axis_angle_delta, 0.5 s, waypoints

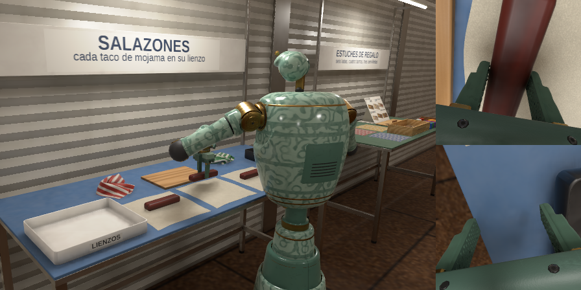R 374 -241 100, -1 0 -100, 92 39 -1, 72. L 348 327 65, 1 1 -100, -93 -38 -1, 44. Base. Camera -1288 900 643, 90 -36 -24, -36 -93 2

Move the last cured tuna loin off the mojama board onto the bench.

right position: 0.0 0.0 0.0
left position: -4.9 -2.6 -1.6; rotation: -0.57 0.24 0.78 0.5; gripper: 4.0
base: 0.0 0.0 0.0
